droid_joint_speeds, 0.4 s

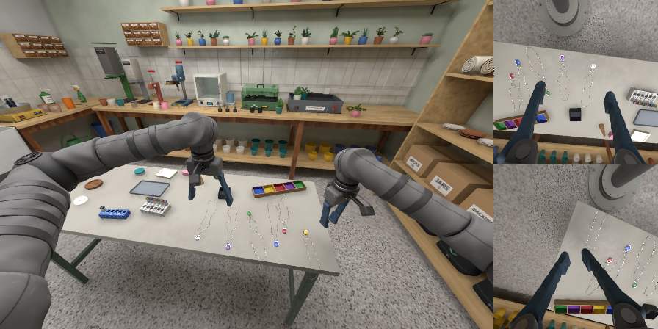R joints 69 39 -64 99 123 -131 68, 539 -202 122, 0 0 -100, -56 83 0, 26. L joints 91 49 -81 112 137 -123 105, 481 218 210, 0 0 -100, 0 100 0, 124. Camera 107 17 625, 81 16 -56, 19 -98 0

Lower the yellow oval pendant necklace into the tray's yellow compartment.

[-0.17, -0.17, 0.10, -0.10, -0.17, -0.05, -0.71, 0.79, 0.00, 0.00, 0.00, 0.00, 0.00, 0.00, 0.00, 0.00]
